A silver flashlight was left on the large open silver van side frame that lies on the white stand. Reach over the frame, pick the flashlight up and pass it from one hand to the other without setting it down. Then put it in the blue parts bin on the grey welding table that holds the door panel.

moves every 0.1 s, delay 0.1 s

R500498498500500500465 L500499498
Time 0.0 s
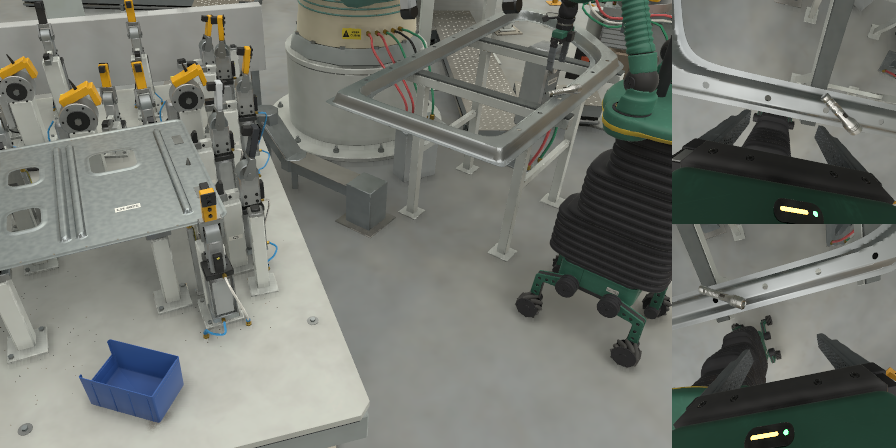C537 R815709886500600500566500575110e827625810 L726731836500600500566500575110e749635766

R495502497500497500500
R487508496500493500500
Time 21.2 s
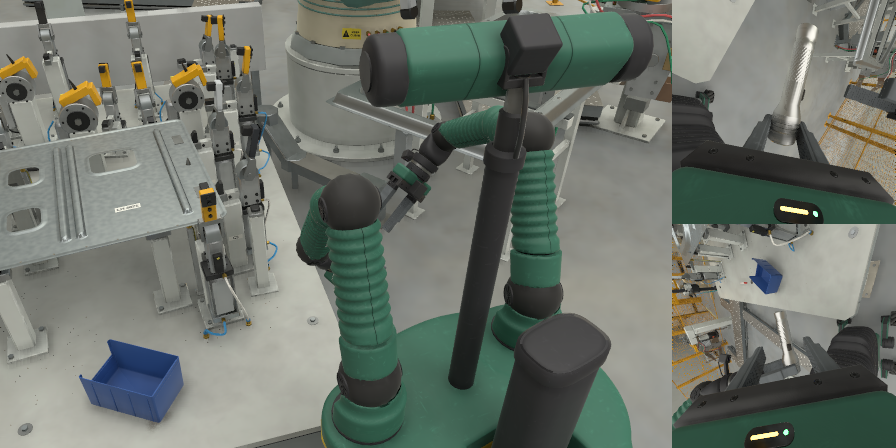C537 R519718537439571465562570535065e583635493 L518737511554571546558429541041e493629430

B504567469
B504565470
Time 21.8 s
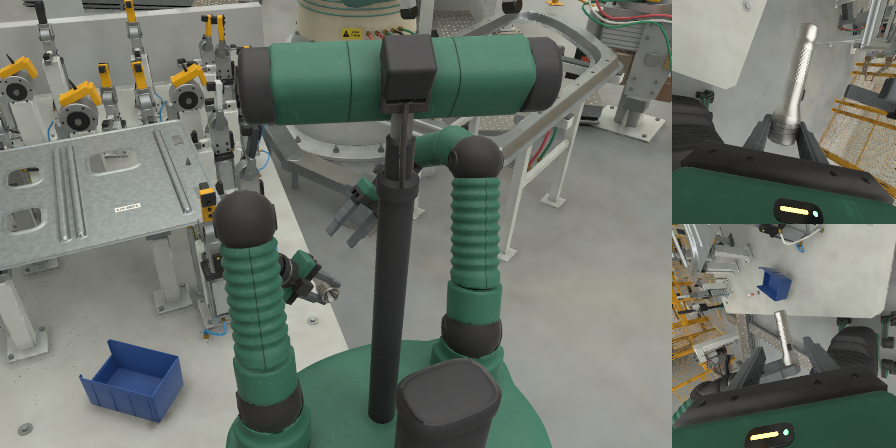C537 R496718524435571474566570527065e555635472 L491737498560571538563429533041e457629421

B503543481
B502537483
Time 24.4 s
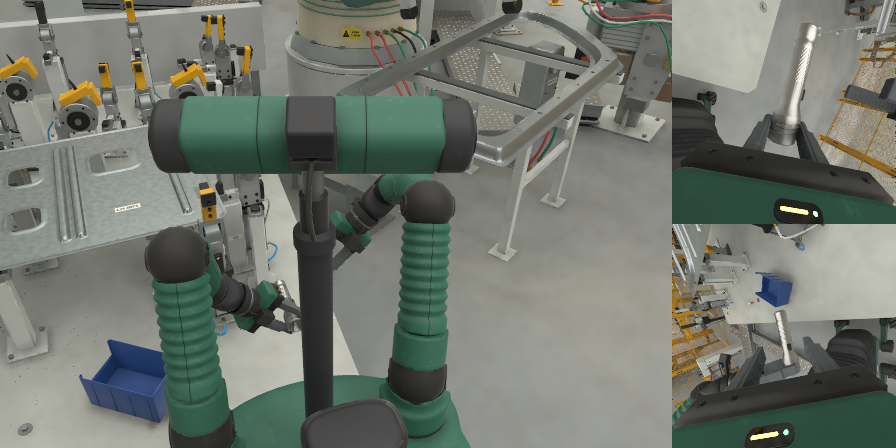C537 R483737517433571479568570521065e539652463 L475756492562571534565429528041e437646420

R499519498e500522501 L500518498e500521500
R499520499e500522501 L500519499e500521501
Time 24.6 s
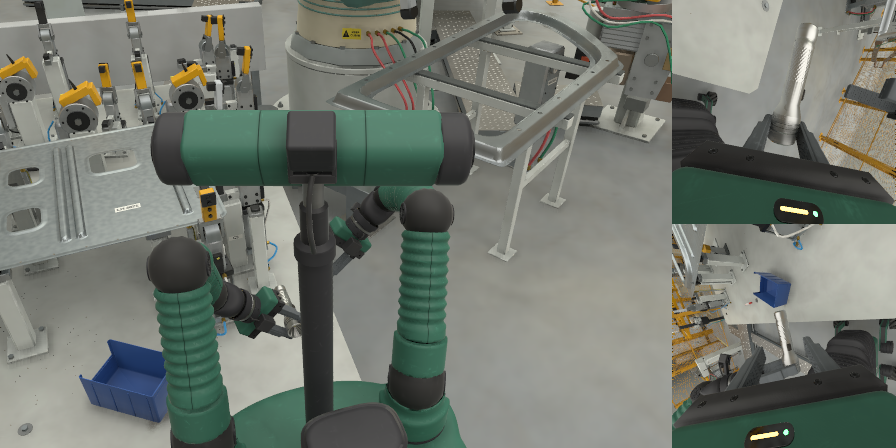C537 R483741517433571479568570521065e539656462 L475760492562571534565429528041e437651420

R500520499e500522501 L500520499e500521501
R500519499e500522501 L500519499e500521500
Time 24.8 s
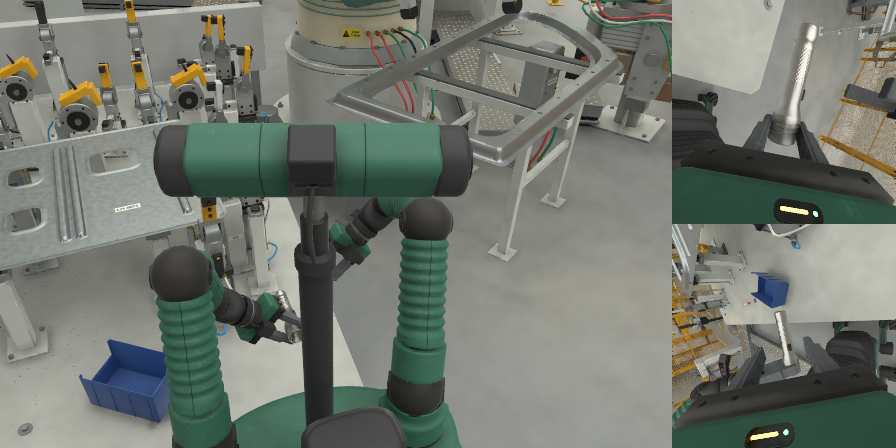C537 R483746517433571479568570521065e539661463 L476765492562571534565429528041e437655420

R500519498e500522501 L499519498e500521500
R500519498e500521501 L499518499e500521500
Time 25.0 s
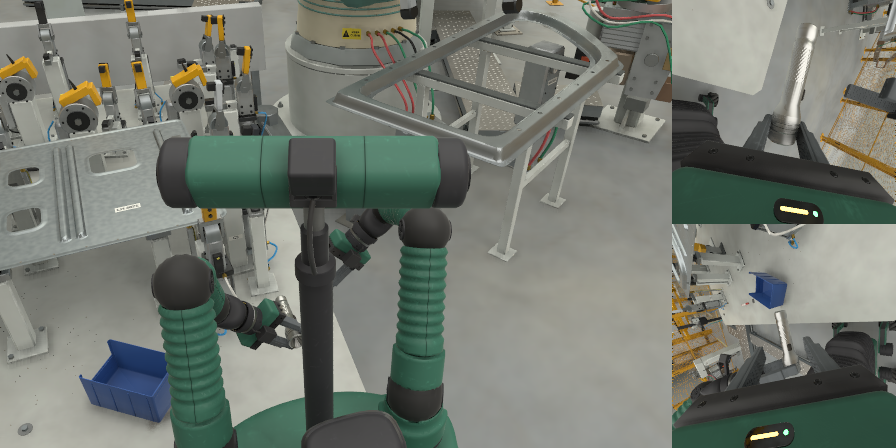C537 R483750517433571479568570521065e539666463 L475769492562571534565429528041e437660420

R500519498e500521501 L500519499e499521501
R500519499e500521501 L500519499e499521500
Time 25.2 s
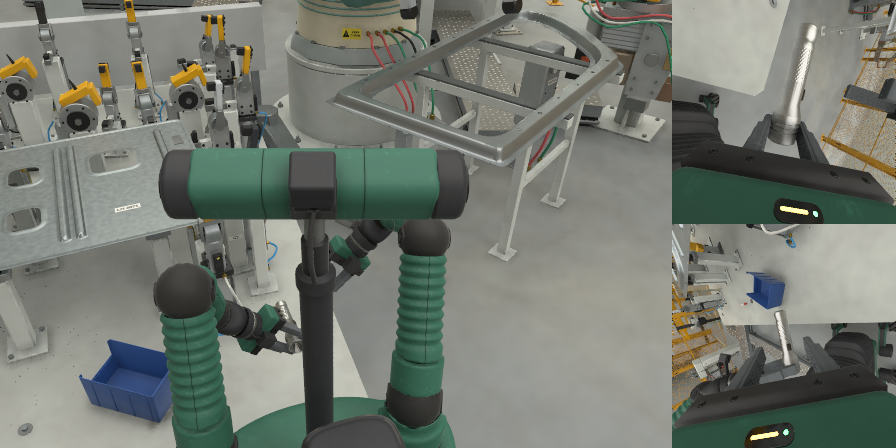C537 R483755517433571479568570521065e539670463 L476774492562571534565429528041e437664420

R499517499e500521500 L499517499e500520498
R499513499e500520499 L499512499e501519495
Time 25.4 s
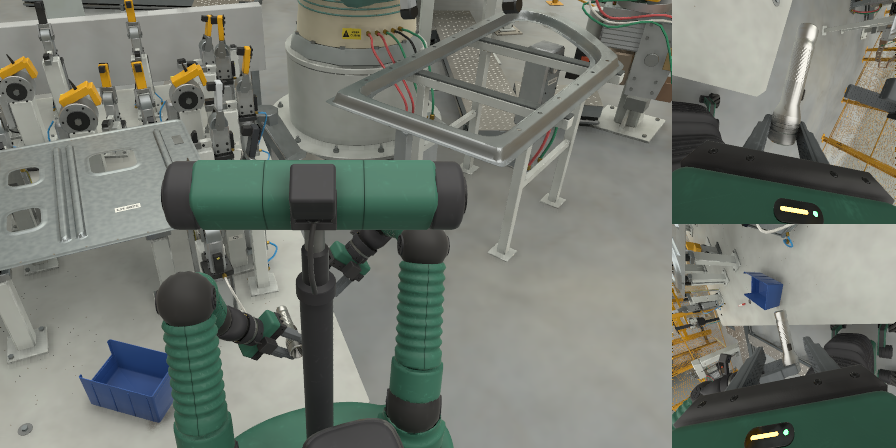C537 R483759517433571479568570521065e539674462 L475778492562571534565429528041e437669420

R500507499e500514499 L500506499e501513495
L500501498
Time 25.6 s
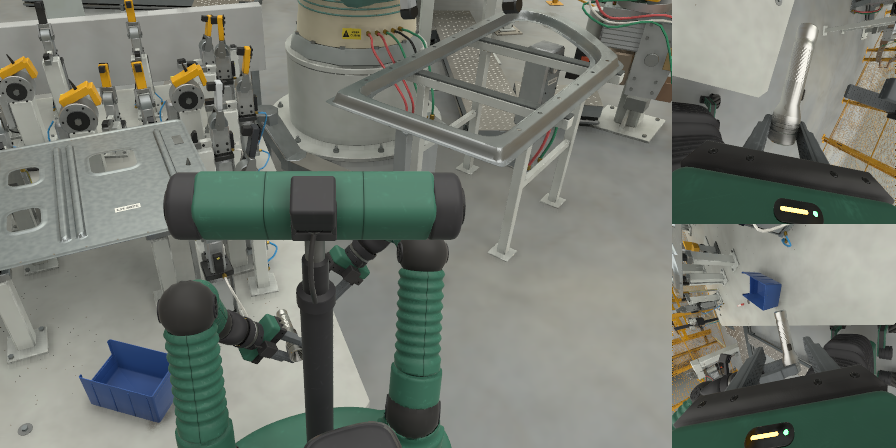C537 R483761517433571479568570521065e539678462 L476780492562571534565429528041e438672418

hold
hold
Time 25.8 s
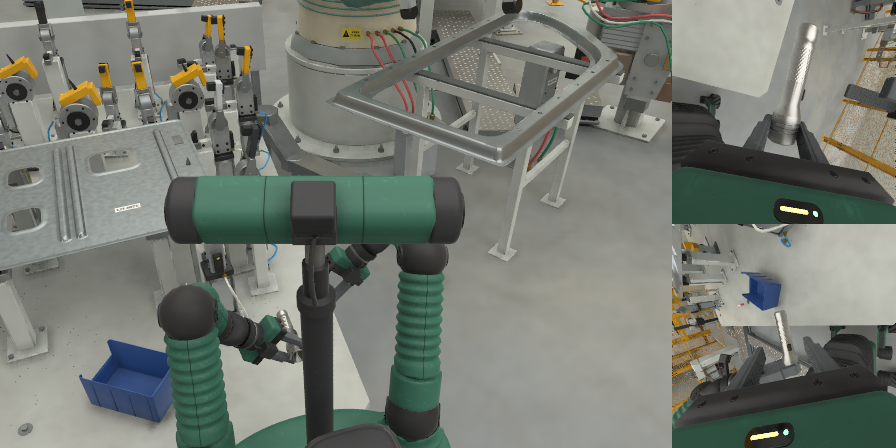C537 R483761517433571479568570521065e539678462 L476780492562571534565429528041e438672418

hold
hold
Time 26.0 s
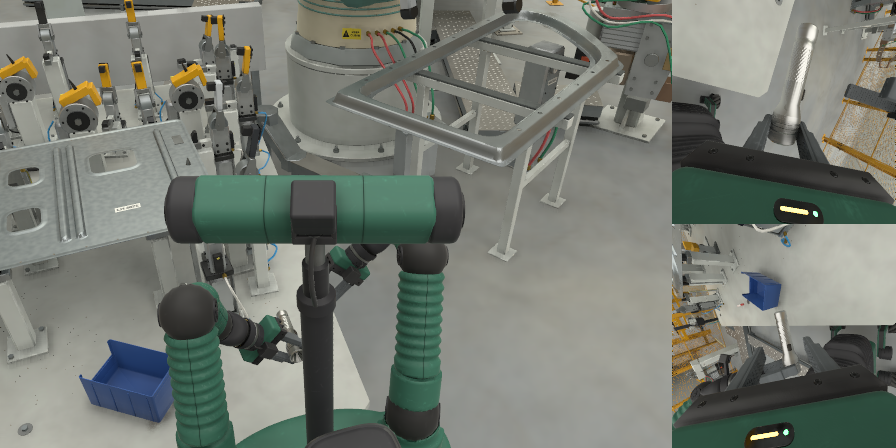C537 R483761518433571479568570521065e539678462 L476780492562571534565429528041e438672418

L486502503498497502500
L472505507497495504500
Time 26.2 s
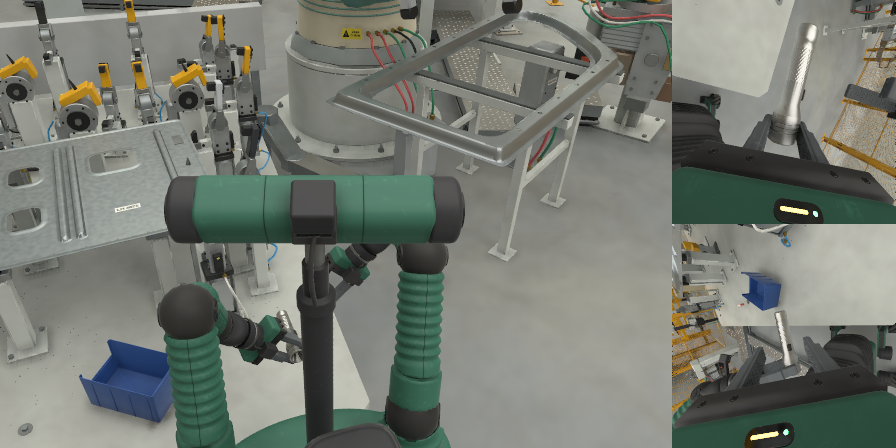C537 R483761517433571479568570521065e539678462 L474781493561572534565431530041e437672418

L460508511496493505500
L453510513494491506500
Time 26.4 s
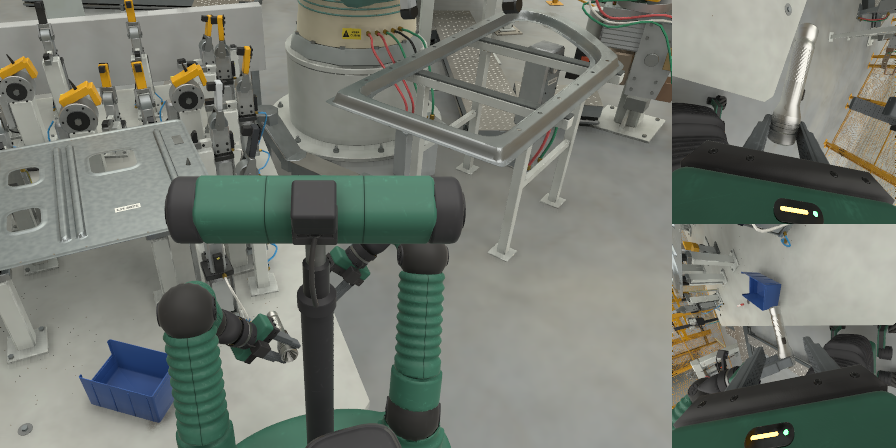C537 R483761517433571479568570521065e539678462 L465782495557575534566434535041e436673420

L450511513494490507500
L449511513494489508500
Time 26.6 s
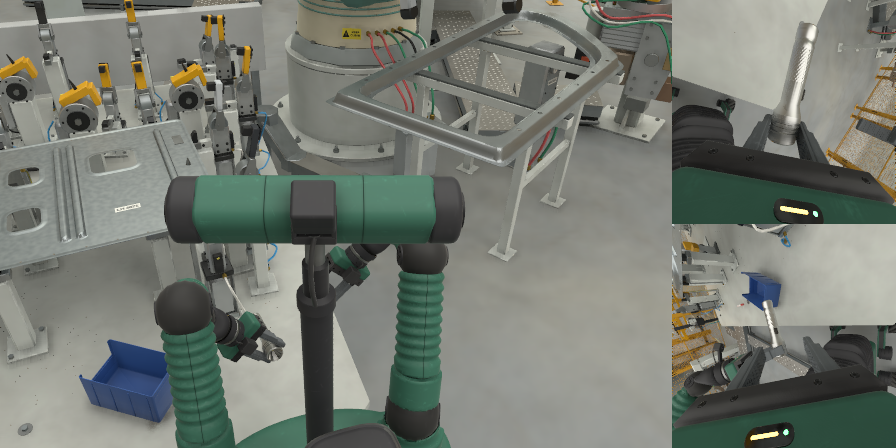C537 R483761518433571479568570521065e539678462 L455785498551579534566439544041e434674423

L448511514494489508500
L448511514494490507500
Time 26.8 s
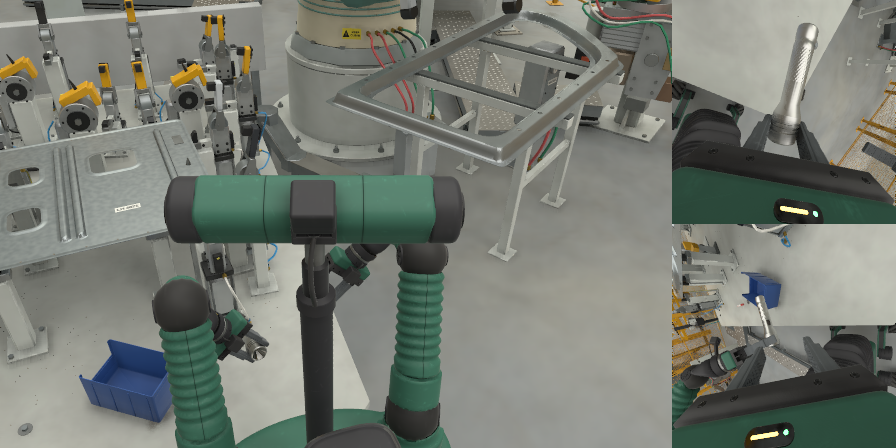C537 R483761517433571479568570521065e539678462 L444788501544584533565445552041e433675426

L448511514494490507500
L448511513494490508500
